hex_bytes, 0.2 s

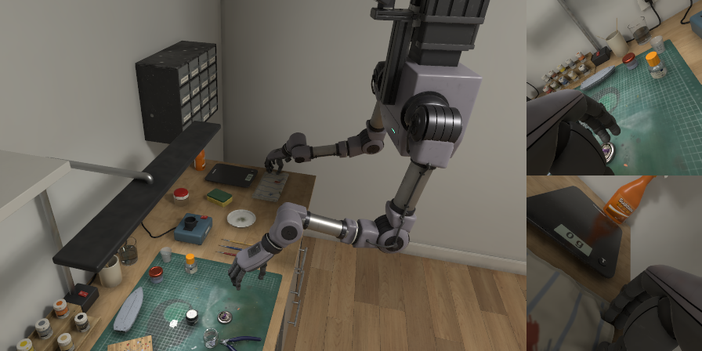R 85 944 1629, 1 99 15, -90 -5 43, 23, tips 15 27 124, 22 66 126, 5 66 126, -12 66 122, -32 68 110. L -13 857 844, 0 100 0, 99 0 15, 55, tips 15 -11 124, 24 -82 125, 5 -82 126, -14 -82 122, -36 -83 109. Base. Camera 960, 2 51 86, 100 -4 0

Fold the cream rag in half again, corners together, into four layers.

80780C7F3800800800B788057DD80B80282D7FF8008117FF80281A8008008118008008008008008008006C6800800800800800800800800800800800800800800800800800800
